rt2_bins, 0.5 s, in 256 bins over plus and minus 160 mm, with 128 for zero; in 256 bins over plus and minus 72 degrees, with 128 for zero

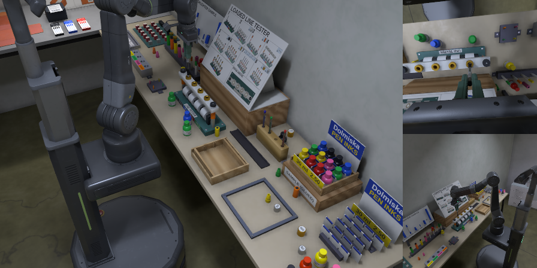R 440 190 251, -1 0 -100, 0 100 0, 8. Base. Camera -170 -1174 1088, 33 68 -65, 89 -45 -1

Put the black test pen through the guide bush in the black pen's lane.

0 128 128 98 128 128 128 241 128 128 128
